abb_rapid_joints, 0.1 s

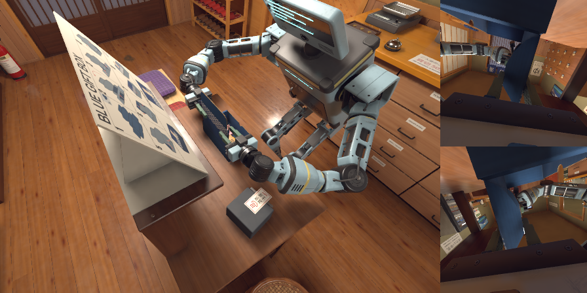R joints 113 41 -80 83 -17 50 -84, 602 -65 148, -1 100 -9, -100 -1 0, 37. L joints 99 38 -57 85 141 -54 110, 599 65 149, 1 -100 -9, 100 1 -1, 37. Torso joints 266. Base. Camera 910 533 784, -31 -53 -79, -86 52 -1
T_ROB_R: MoveAbsJ [112.9,41.4,-79.5,82.9,-17.0,50.1,-84.5], vmax, fine, tool0;
T_ROB_R: g_MoveTo 36.8;
T_ROB_L: MoveAbsJ [98.9,37.9,-57.0,84.7,141.0,-54.3,110.4], vmax, fine, tool0;
T_ROB_L: g_MoveTo 37.4;
Set_torso [266.3];
Set_base [0.0,0.0,0.0];

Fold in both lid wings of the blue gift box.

T_ROB_R: MoveAbsJ [112.3,44.0,-79.1,85.8,-17.0,49.7,-84.3], vmax, fine, tool0;
T_ROB_R: g_MoveTo 51.5;
T_ROB_L: MoveAbsJ [97.7,40.2,-56.2,87.3,141.4,-54.2,110.3], vmax, fine, tool0;
T_ROB_L: g_MoveTo 52.3;
Set_base [0.1,0.0,0.0];
